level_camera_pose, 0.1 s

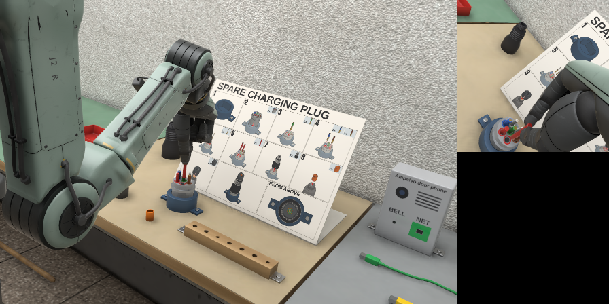R -50 366 902, 1 100 0, 18 -1 98, 0, tips 20 45 148, 22 67 150, 8 55 76, -13 51 68. Camera 504, 4 36 93, 99 -12 0
R487591475501600500518499598000t500500500i500500500m500500500r500500500

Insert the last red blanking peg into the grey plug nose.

R487593475501600501518499598000t501508498i501491497m500499500
